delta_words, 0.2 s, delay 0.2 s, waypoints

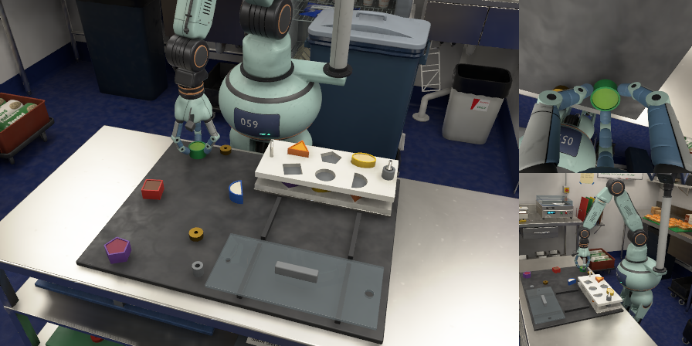R -159 671 987, 0 100 1, -89 0 46, 42, tips 0 -29 146, 25 14 147, -25 15 147. Base. Camera 711, 0 61 79, 100 0 0

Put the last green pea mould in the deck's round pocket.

R right 1 up 6 near 1 close 17t500511496i486492494m514492494 B500500500
